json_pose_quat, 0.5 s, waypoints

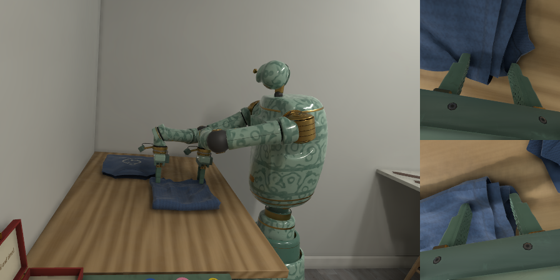R 578 -86 832, -1 5 -100, 0 -100 -5, 54. L 377 -94 834, 3 5 -100, -1 -100 -5, 54. Base. Camera 655 1362 1319, -20 -96 -19, -98 18 11
{"right": {"position": [0.578, -0.086, 0.832], "rotation": [0.024, -1.000, -0.001, 0.003], "gripper": 0.054}, "left": {"position": [0.377, -0.094, 0.834], "rotation": [0.025, -1.000, 0.003, -0.014], "gripper": 0.054}, "base": [0.000, 0.000, 0.000]}

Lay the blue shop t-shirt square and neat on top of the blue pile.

{"right": {"position": [0.578, -0.086, 0.822], "rotation": [0.018, -1.000, -0.001, 0.003]}, "left": {"position": [0.377, -0.094, 0.824], "rotation": [0.018, -1.000, 0.002, -0.010]}}
